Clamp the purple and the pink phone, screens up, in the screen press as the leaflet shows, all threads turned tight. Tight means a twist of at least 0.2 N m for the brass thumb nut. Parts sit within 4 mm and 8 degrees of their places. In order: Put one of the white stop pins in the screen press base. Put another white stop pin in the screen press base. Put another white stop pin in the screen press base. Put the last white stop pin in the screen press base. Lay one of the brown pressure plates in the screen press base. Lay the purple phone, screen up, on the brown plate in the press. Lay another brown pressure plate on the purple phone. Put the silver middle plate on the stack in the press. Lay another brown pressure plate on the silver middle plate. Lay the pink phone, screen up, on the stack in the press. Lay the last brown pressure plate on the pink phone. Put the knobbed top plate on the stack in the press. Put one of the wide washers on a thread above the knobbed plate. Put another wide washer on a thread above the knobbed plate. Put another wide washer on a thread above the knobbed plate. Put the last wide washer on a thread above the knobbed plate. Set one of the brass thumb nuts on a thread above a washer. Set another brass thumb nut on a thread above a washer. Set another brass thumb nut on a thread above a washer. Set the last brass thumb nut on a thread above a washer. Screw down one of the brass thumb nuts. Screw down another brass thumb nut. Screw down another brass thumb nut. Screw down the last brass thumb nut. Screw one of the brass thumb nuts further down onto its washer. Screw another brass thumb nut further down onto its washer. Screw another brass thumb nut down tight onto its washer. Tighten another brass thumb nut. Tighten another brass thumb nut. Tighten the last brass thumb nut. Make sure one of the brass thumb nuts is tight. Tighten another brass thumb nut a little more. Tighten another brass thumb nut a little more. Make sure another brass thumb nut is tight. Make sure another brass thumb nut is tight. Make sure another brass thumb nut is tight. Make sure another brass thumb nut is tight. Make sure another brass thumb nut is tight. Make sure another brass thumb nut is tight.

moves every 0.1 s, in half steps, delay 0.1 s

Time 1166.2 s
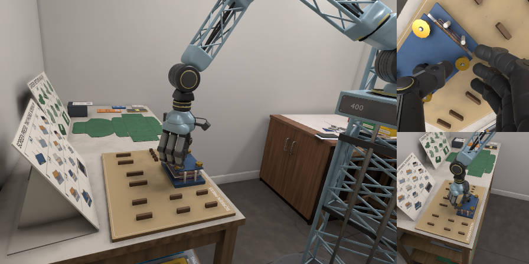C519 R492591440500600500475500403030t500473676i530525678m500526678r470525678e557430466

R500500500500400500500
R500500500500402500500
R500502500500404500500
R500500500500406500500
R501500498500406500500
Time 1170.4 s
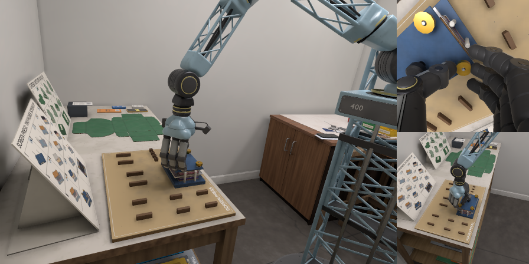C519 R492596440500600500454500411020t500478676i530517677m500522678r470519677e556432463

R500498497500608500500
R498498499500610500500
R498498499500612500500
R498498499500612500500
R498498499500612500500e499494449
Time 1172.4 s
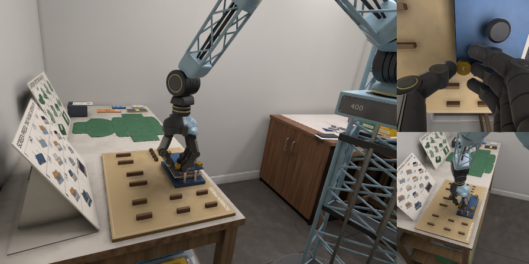C519 R492595440500600500599500517020t500479676i530517677m500522678r470519677e556437403

R501500498500594500500
R501500498500580500500
R501500498500564500500
R501500498500538500500
R501500498500514500500
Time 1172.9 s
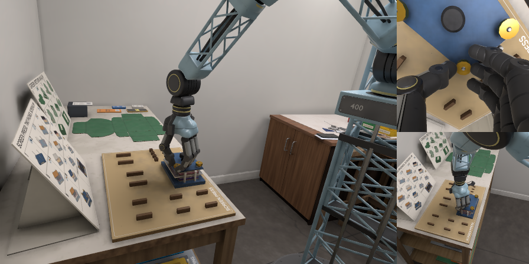C519 R492596440500600500588500453020t500479676i530517677m500522678r470519677e557442394

hold
hold
R501498498t500504499m500496499
R501496498t500501500m500499500
R501496498t500499500i500501500m500501500r500501500
R501494498500496500500
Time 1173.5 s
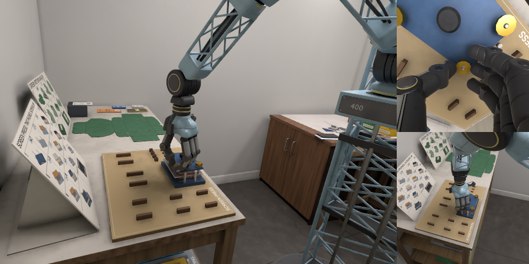C519 R492595440500600500588500452021t500477676i530517677m500522679r470519677e557442394

R500488500500476500500t500499500i500502500m500501500r500502500
R502484501500452500500i500502500m500502500r500502500
R500484503500428500500t500496500i500506500m500505500r500505500
R500488500500410500500i500506501m500503500
R498492499500402500500t500496500i500506501r500504501
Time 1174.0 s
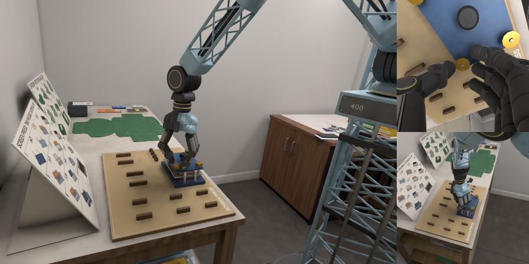C519 R492592440500600500600500500028t500475676i530522677m500526679r470523677e558436400

R500496500500402500500
R500498500500402500500
R500500500500400500500
R500500500500398500500
R502500501500396500500
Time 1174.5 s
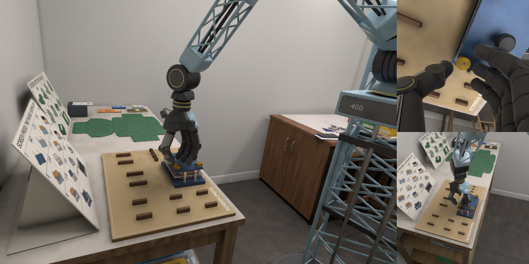C519 R492591440500600500566500575030t500472676i530525678m500526679r470525678e557431410

R500498500500394500500e498480561
R500498500500392500500
R500500500500390500500
R501502498500388500500
R500498500499388502500
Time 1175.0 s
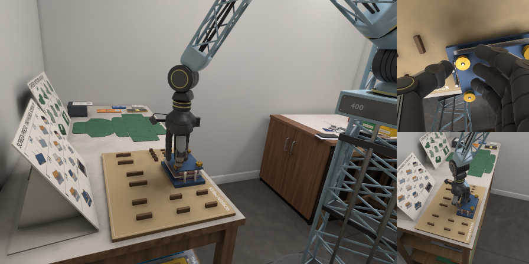C519 R492592440500600501462499592030t500472676i530525678m500526679r470525678e557427428

R502498501498388499500
R500498503498388499500
R500500500500388500500
R500500500500388500500
R501500498500388500500
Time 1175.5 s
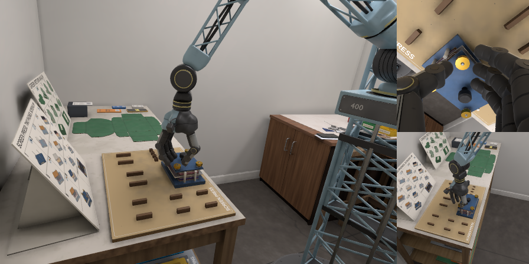C519 R492591440500600500401500512030t500472676i530525678m500526679r470525678e557426444

R500500500500388500500e503508568
R502500501500388500500
R500500503500390500500
R500500500500392500500
R498500499498392499500
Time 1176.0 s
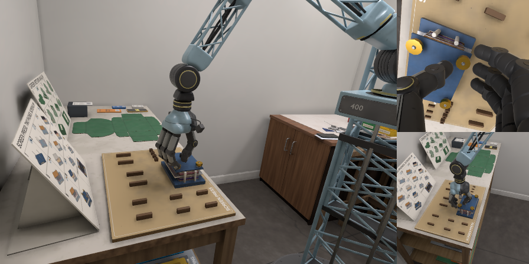C519 R492591440499600500439500420030t500472676i530525678m500526679r470525678e557428460

R500500500498396499500
R502500501500398500500
R501500498500400500500
R501500498500402500500
R499502502500402500500
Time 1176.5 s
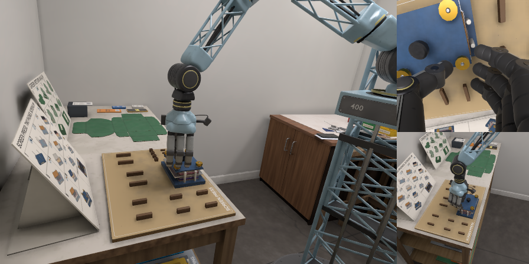C519 R492591440500600500530500405030t500472676i530525678m500526679r470525678e558433474

R499500502500402500500e504526554
R501500498500404500500
R501500498500406500500
R501502498500406500500
R500506500500408500500
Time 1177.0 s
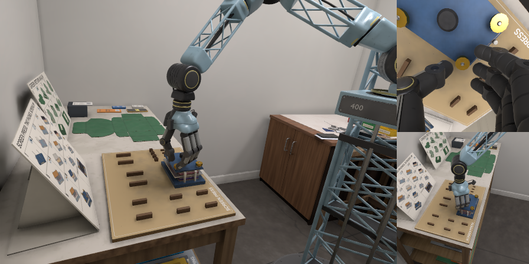C519 R492591440500600500594500465030t500472676i530525678m500526679r470525678e559440486

R500512500500410500500e501538543
R500518500499416502500
R500518500499428502500
R501514498500448500500
R501506498500474500500
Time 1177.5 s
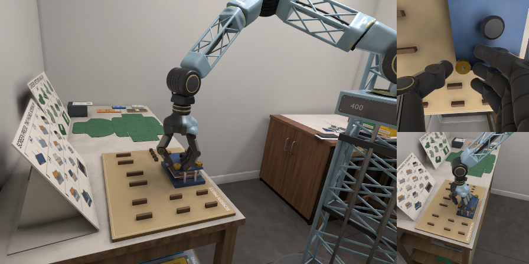C519 R492595440500600500594500534030t500472676i530525678m500526679r470525678e559448495

hold
hold
hold
R500500500t500504500i500498500m500496500r500497500
Rt500506500i500495500m500494500r500495500
Rm500494500r500495500
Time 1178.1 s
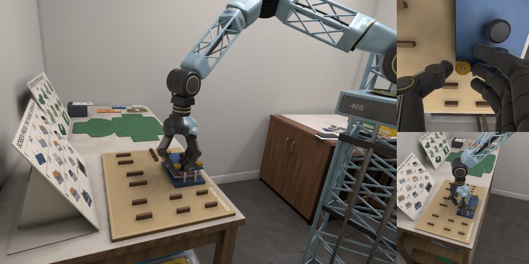C519 R492595440500600500593500537027t500474676i530524678m500524679r470524678e559449495

Rt500506500i500495500m500494500r500495500
Rt500501499i500495500m500498499r500495500
Ri500495500r500495500
Rt500506497i500499499m500495498r500498499
Rt500513496i500498499m500492498r500497498
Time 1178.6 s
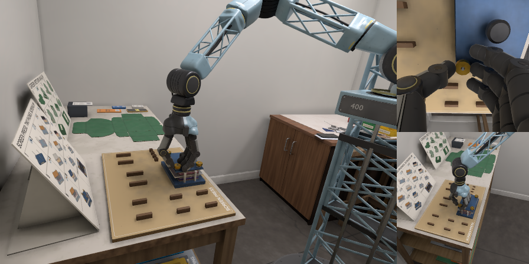C519 R492595440500600500593500536021t500477676i530517678m500521679r470517678e559449495

Rt500518494i500496498m500489497r500495497
hold
R503500500500508500500m500488496
R504500501500530500500t500514495i500498499m500487496
R504502501500554500500
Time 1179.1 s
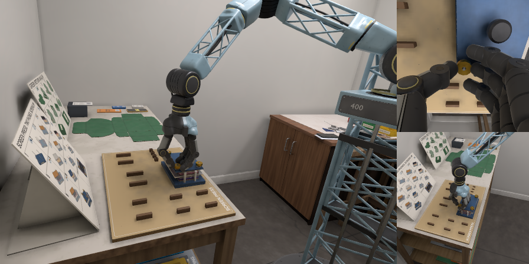C519 R492595440499600500595501532018t500481675i530513676m500522679r470512675e559448494

R504502501501576498500e495482475
R504502501501588498500
R503500500498592499500
R504500498500594500500
R504502498500594500500
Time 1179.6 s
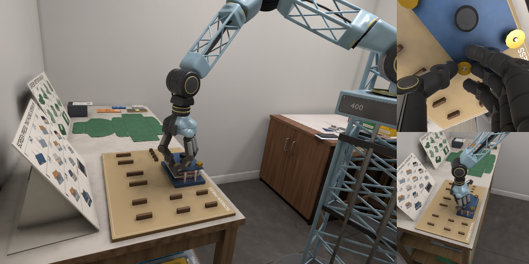C519 R492595440500600500592500460018t500481675i530512675m500522679r470512675e557441485

R504502498500596500500
R504500498498596499500e495480459
R503500497498598499500t500512495
R503502497500600500500
R501500496500602500500
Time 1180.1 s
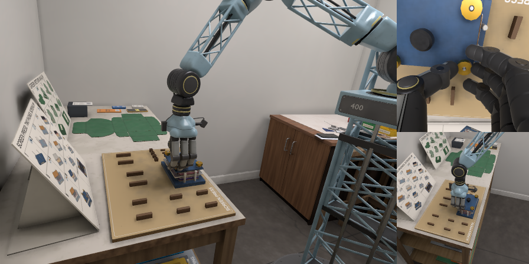C519 R492596440500600499526500403018t500481675i530512675m500522679r470512675e556435473

R501500496500604500500e494484448
R500502497500606500500
R500500497500608500500
R498500496500610500500
R498502496500612500500
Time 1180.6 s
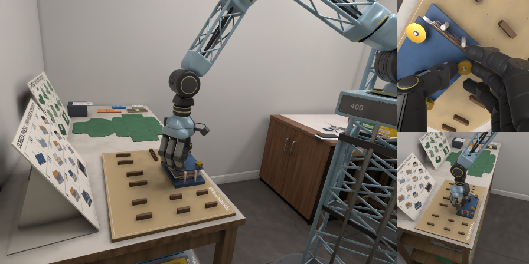C519 R493596440500600500435500424018t500481675i530512675m500522679r470512675e555430458

R497500497500614500500
R497500497500616500500
R496500499500616500500m500486495
R496500499500616500500
R497502500500616500500
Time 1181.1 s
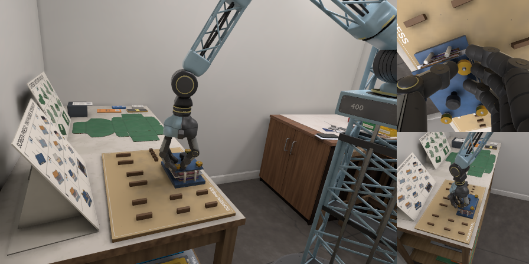C519 R493596440500600500402501520018t500480675i530512675m500522679r470512675e555429442

R497502500502616501500e498502443
R497500500502616501500
R499500502500616500500
R499502502500616500500
R497502503500612500500
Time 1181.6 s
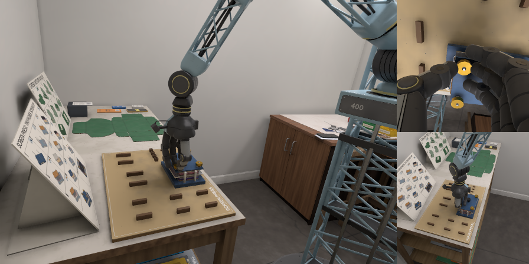C519 R493596440500600499461501592018t500480675i530512675m500522679r470512675e555429430

R500500503500610500500
R500500503503610500500
R500502503503610500500
R502502501500608500500
R503500503500606500500
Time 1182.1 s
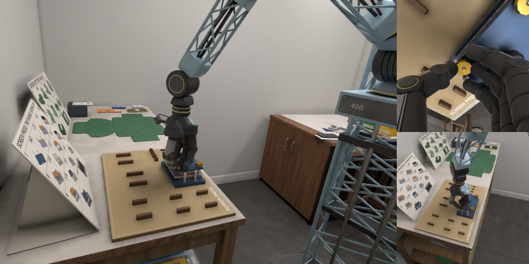C519 R492596440500600500566500575018t500481675i530512675m500522679r470512675e555434411

R503502503500604500500m500485495
R502502501501600498500
R503502500501598498500
R503502500500598500500
R503502500500592500500
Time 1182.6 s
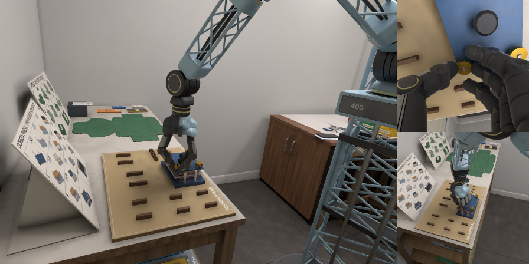C519 R492596440500600500599500490018t500480675i530512675m500522679r470512675e557440397

R503502500500576500500
R503504500500556497500
R503504500500530497500e501518477
R504504501500510500500
hold
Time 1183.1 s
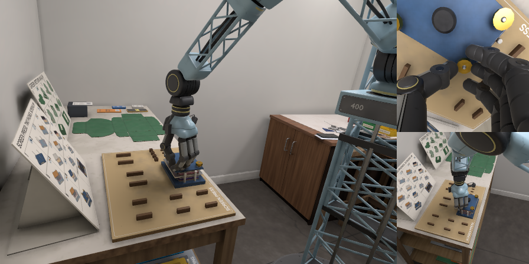C519 R491596440500600500581500442018t500481675i530512675m500522679r470512675e557444390

hold
hold
R507502501t500508497m500489496
R507500501t500502499m500497499
R506500502t500499500i500501500m500501500r500501500
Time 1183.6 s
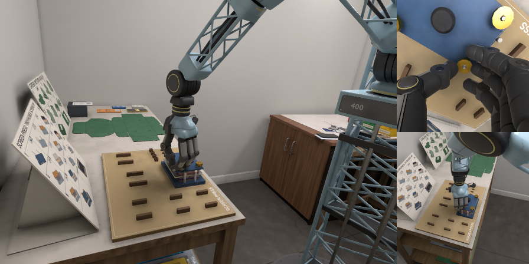C519 R492595440499600500581501442019t500480675i530512675m500522679r470512675e557444390

R504496501500496497500
R504490501500474497500i500502500m500501500r500502500
R503486500500450500500t500500499i500502500m500501500r500502500
R502482501500428500500t500497500i500504500m500504500r500504500
R500478500500412500500t500494500i500508501r500509501
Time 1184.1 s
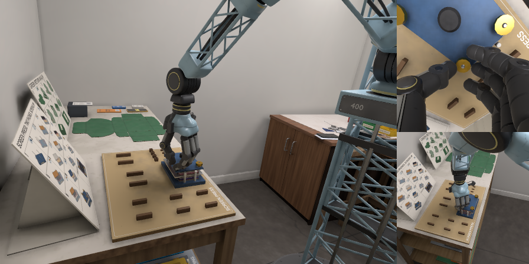C519 R492593440500600500593500463022t500479675i530514675m500524679r470513675e558440394

R499478502500404500500i500509502m500502499r500510502
R500476500500402500500i500508502m500500499r500508502
R500478500500402500500m500499499r500505502
R500486503500402500500i500503501
R500496506500402500500r500502501
